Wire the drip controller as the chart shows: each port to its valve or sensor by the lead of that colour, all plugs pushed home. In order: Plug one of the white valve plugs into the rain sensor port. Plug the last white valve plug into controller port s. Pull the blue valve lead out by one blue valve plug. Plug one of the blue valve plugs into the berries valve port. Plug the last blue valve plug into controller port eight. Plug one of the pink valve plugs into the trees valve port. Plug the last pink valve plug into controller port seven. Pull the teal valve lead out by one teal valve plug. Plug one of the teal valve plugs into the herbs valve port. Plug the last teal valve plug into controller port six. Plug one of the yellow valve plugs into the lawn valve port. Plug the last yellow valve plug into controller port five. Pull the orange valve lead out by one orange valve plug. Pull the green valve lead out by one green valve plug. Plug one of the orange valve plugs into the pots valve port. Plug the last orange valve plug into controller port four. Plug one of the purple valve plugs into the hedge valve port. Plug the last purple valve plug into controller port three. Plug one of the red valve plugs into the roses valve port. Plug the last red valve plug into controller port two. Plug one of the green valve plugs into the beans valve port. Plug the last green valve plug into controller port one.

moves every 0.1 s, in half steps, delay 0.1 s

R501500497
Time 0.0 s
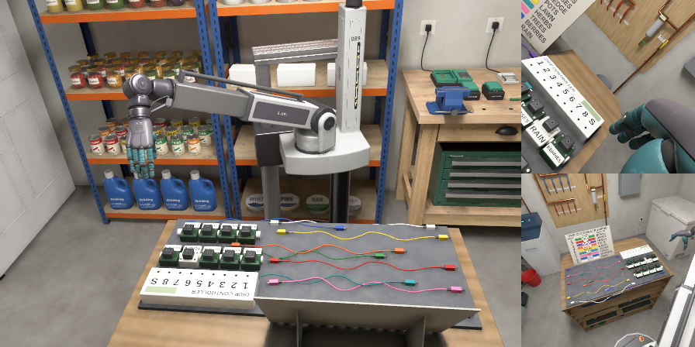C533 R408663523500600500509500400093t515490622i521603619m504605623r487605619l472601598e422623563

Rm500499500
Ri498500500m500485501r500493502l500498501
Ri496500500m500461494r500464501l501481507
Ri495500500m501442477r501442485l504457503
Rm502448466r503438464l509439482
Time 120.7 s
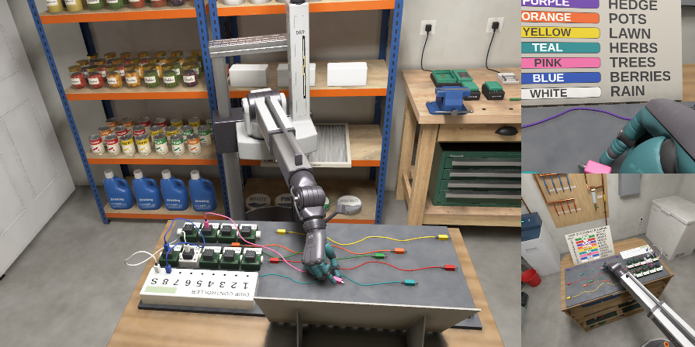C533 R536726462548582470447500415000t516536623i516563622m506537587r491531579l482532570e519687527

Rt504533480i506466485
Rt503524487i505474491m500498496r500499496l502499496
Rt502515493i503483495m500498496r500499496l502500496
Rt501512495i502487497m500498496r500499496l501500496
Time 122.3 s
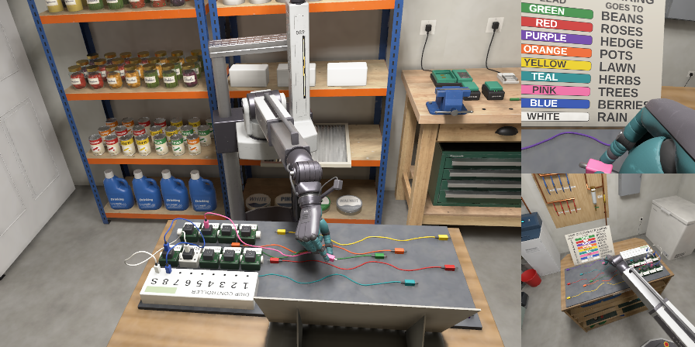C533 R530705466542587473448498415000t516540621i516562622m507532571r492528565l483531557e517667530

R471396521509496520500t503525487i504474490r500501498
R466398525509496520500t504527485i504471488
R461402529509498520500t506530482i503467485
R456406533511498517500i505468486
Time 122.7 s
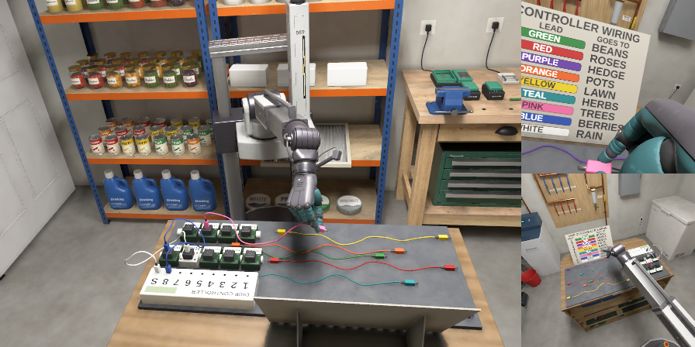C533 R524683471530593479450496413000t515540621i517562622m507532570r492529564l483531557e516645531

R450412537511496519500
R445418541509496520500
R440424547509498520500
R435430551509498520500
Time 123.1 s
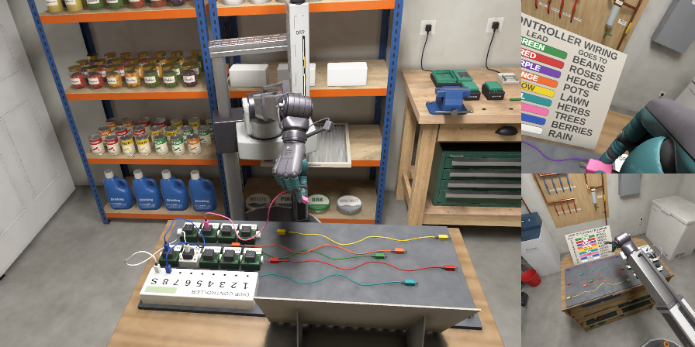C533 R514665479517598486453495412000t516540621i516562622m507532570r492529564l483531557e512627535

R430438553509496520500
R427446556509496520500
R425454559511498519500
R422462560511498519500
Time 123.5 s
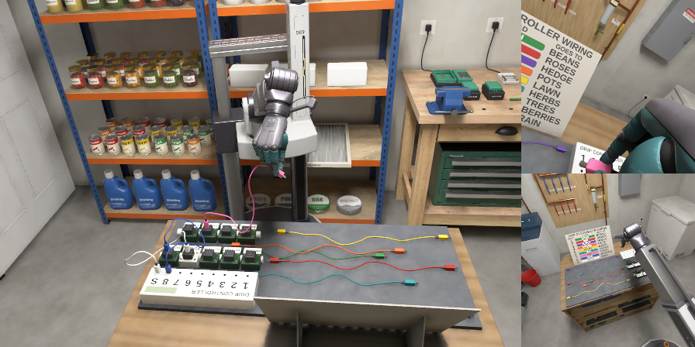C533 R499651491503600492456494411000t516540621i516562622m507532570r492529564l483531557e504615543

R420468561509496520500
R418472561509496520500
R416474562509498520500
R415476558511498519500
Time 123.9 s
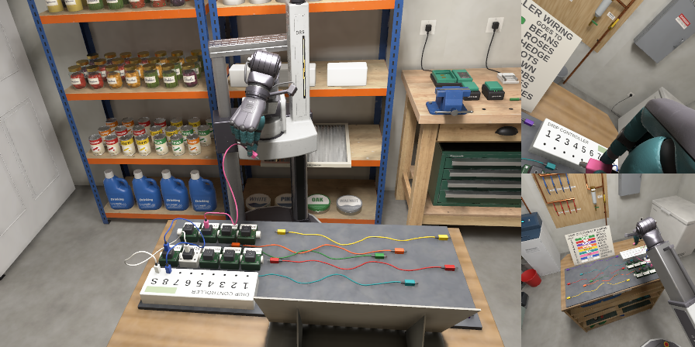C533 R482643504490599498458494409000t516540621i516562622m507532570r492529564l483531557e495608553

R412478557511498519500
R411482555509498520500
R408484552510498522500
R406488546510498522500
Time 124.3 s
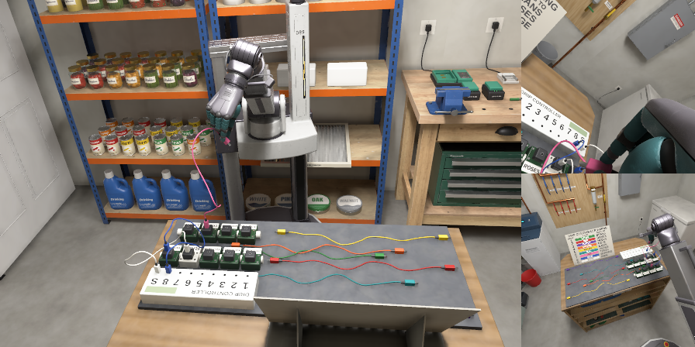C533 R464639517476597504461494408000t516540621i516562622m507532570r492529564l483531557e484605562

R404494541509498520500
R400500536509498520500
R397506526509496520500
R397514516509496520500
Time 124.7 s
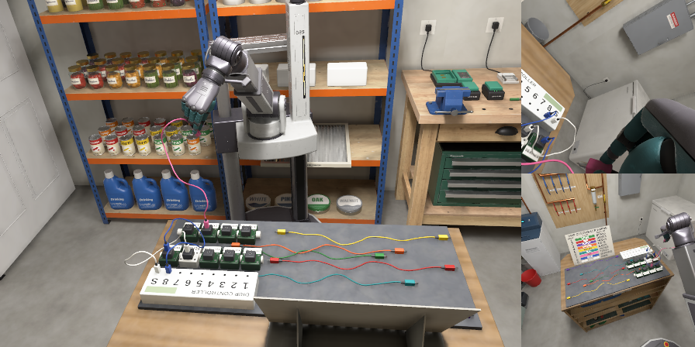C533 R443637526462592509463495407000t516540621i516562622m507532570r492529564l483531557e472605568

R399524502509498520500
R402536486509498520500
R410546468509498520500
R425556450509498520500
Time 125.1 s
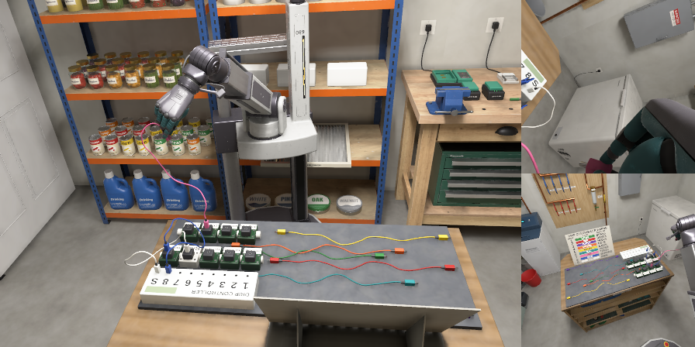C533 R424640528451586514466496406000t517540621i516562622m507532570r492529564l483531557e459611568

R442562434509496520500
R459566421507496521500
R475568413507496521500
R490568408507496521500
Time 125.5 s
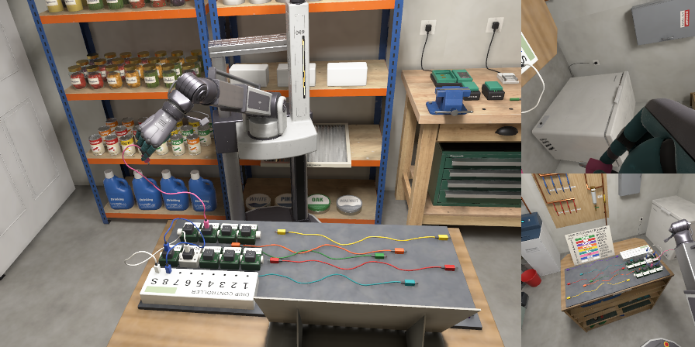C533 R407653515438576519469498405000t517540621i516562622m507532570r492529564l483531557e452624555

R500568404507496521500
R506568404507496521500
R511568405507496519500
R517566405505496515500
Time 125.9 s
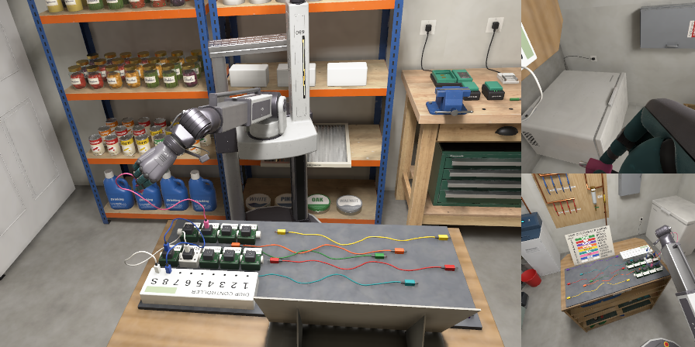C533 R406666497427565522471500404000t517540621i516562622m507532570r492529564l483531557e454639536

R522566407503498509500
R530568411
R542566421
R559562432t504529483l501500500
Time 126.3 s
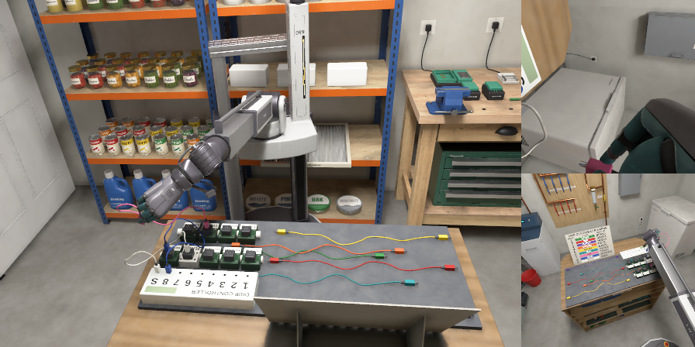C533 R409678480422559523472501404000t517540621i516562622m507532570r492529564l483531557e459652518

R571560449
R580564467t503522489i504475491
R569572484t502516492i503482494m500500499r500500498
R545580496500498500500t503520490i503478492
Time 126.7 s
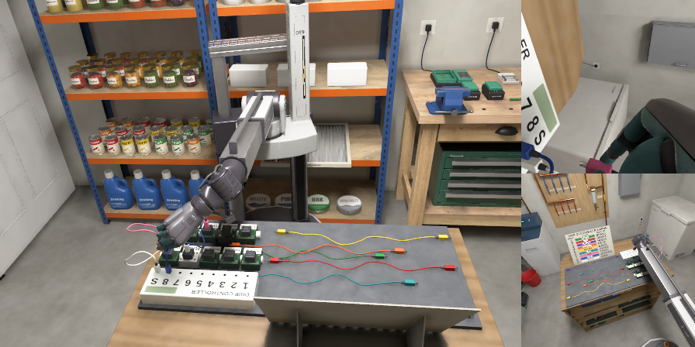C533 R424693467422558523472500404000t517540621i516562622m507532570r492529564l483531556e471664508

R522574503t504523488i502473489
R508554506t504526486i505470488l500500501
R501532504t504525487i505472489
Rt502517492i503481494l501500500
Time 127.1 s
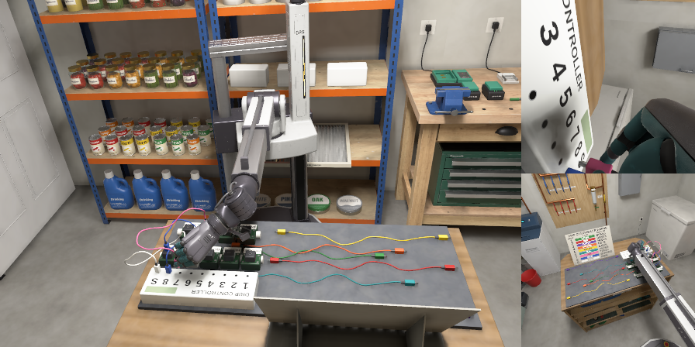C533 R430707467422558522473500404000t517540621i516562622m507532569r492529564l483531556e477677508

Rt501511496i502487497l501500500
hold
Rl500500501
Rt502513495
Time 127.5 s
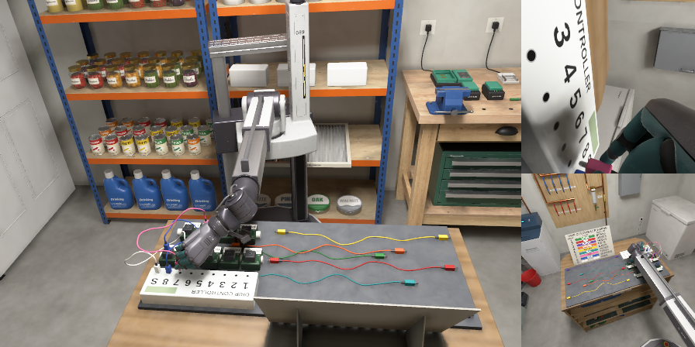C533 R430710467422558522473500404000t517539621i516562622m507532569r493529563l483531556e477678509

hold
hold
R501504502501500502500
R501506502501500504500
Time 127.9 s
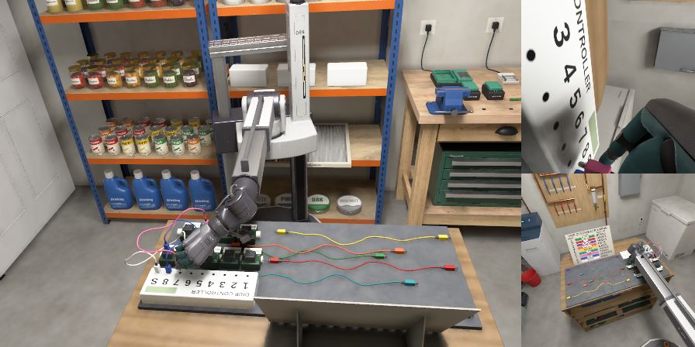C533 R430709467422558522473500404000t517538622i516561622m507532569r493529563l483531556e477678509

R501506502503500503500
R500506500
R500506500501500502500
R498506501
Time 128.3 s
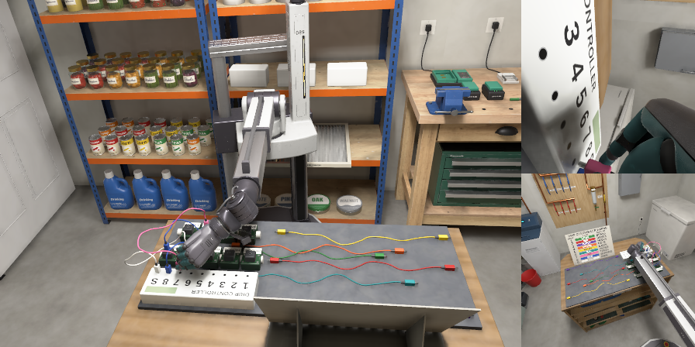C533 R431711468421557523473501404000t517538622i516561622m507532569r493529563l483531556e478680509

R500508500
R500508500t501515494i501489497m500500501
R500508500
R498506501
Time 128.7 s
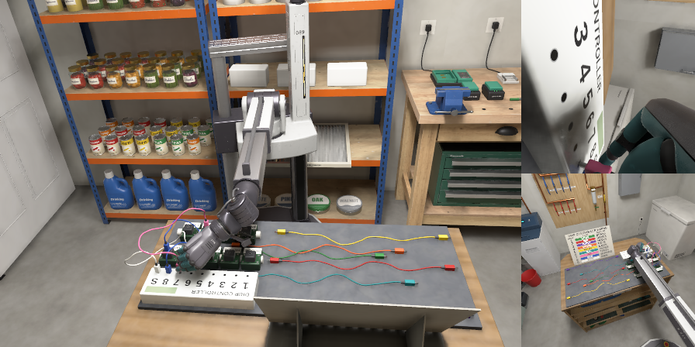C533 R430712468420556523473501404000t517538622i516561622m507532569r493529563l483531556e478681509

R498508501t502516493i502487496
R498508501t503520491i503483495
Rt504522489i504478493
R498506501t504524487i505474490
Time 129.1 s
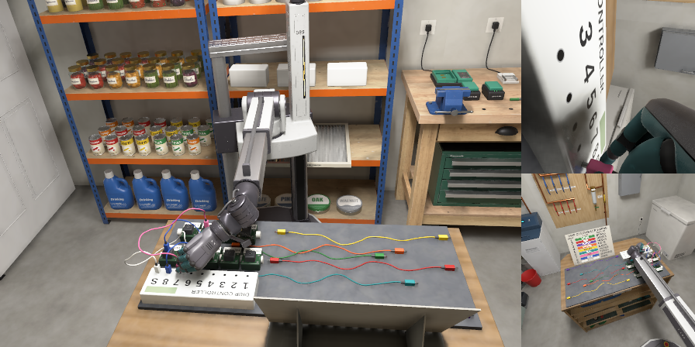C533 R430713468420556523473501404000t516540621i516562622m507532570r493529563l483531556e478682509

Rt504526486i505469488
Rt505528484i505466485
Rt505529483
hold
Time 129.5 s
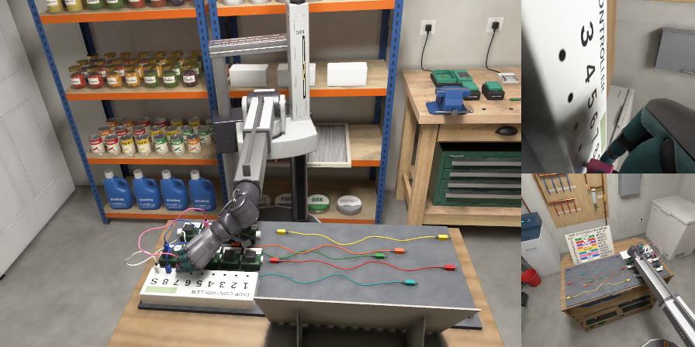C533 R430713468420556523473501404000t516541621i516562622m507532570r493529563l483531556e478682509

R496508501
R496512501
R496514501
R496514501
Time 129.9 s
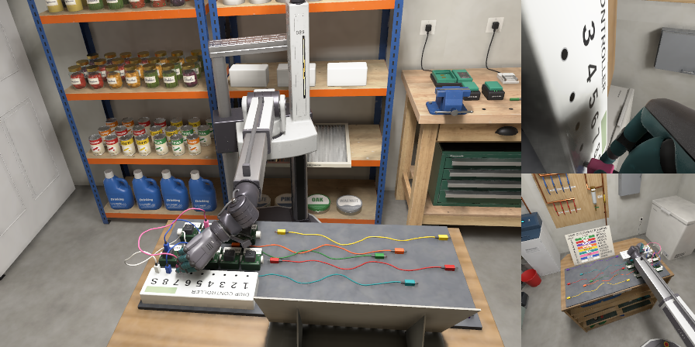C533 R430714468420556523473500404000t516541621i516562622m507532570r493529563l483531556e478683509

R496514501
R496516501
R494518502t506527484
R494518502
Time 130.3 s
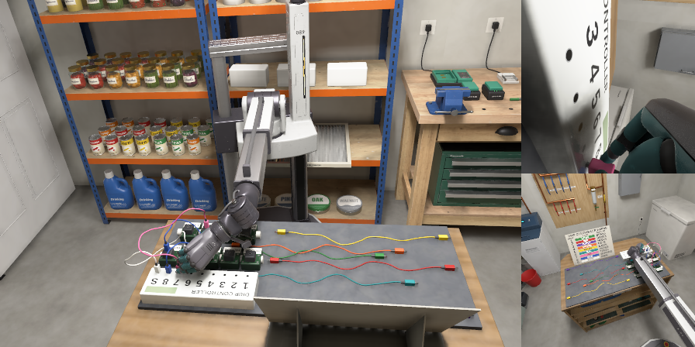C533 R430714468420556522473500404000t515542620i516563622m507532570r493529563l483531556e478683509

R494520502
R496516501
R496514501
hold
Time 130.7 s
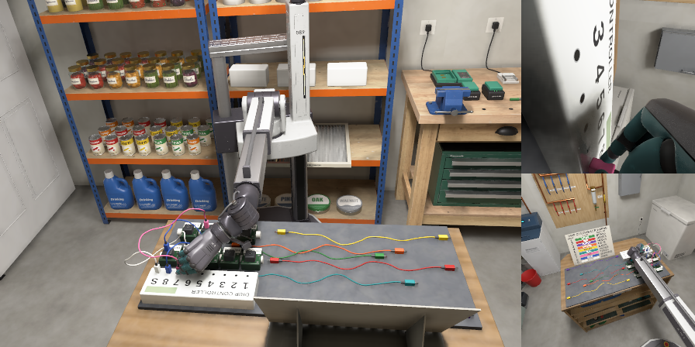C533 R430715468420556522473500404000t515542620i516563622m507532570r493529563l483531556e478684509

R496508501
R496506501
R496506501
hold
hold
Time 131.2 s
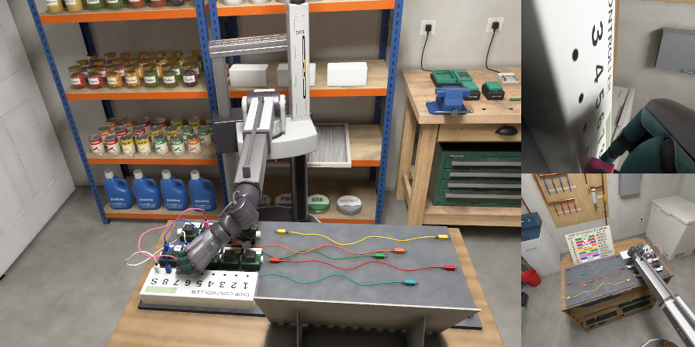C533 R430715468420556523473500404000t516542620i516563622m507532570r493529563l483531556e478684509

R498504501t503515493i503480494r499500500
R498502501t500501500i500498500r499500500
R498502501t500499500i500501500r501500500
Rr501500500
R497502499t500500499i500501500
R497500497t500499500
R498500494t500496500i500504500
